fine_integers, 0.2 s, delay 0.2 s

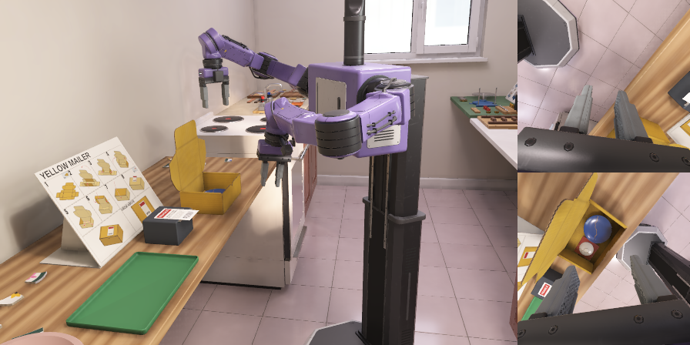R 406 -329 1193, 0 -1 -100, -97 -23 0, 70. L 341 41 1003, 12 -13 -98, 97 -18 15, 32. Base. Camera 764 1264 1439, -29 -91 -30, -95 32 -5
40638,-32919,119262,24633,-19461,101,6987,34149,4139,100339,22834,18885,196,3187,0,0,0

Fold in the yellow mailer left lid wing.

40902,-33072,119120,24625,-19454,53,6987,34538,4022,100233,22859,18916,163,3187,-460,-3,-302
